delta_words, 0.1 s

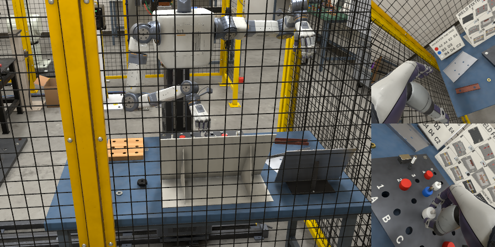R 84 839 1723, 0 100 0, 50 0 -87, 12, tips 17 27 124, 18 63 126, 6 45 63, -10 43 55, -22 42 51. L 527 483 1839, 0 100 0, -16 0 99, 96, tips 15 12 123, 21 -106 124, 4 -106 125, -13 -107 122, -28 -104 102. Base. Camera 910, 0 42 91, 100 0 0

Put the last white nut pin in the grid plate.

R left 1 down 3 tipnear 1 tipleft 1 close 12t502522493i501478492m500500500r500500500l500500500 L right 0 B500500500
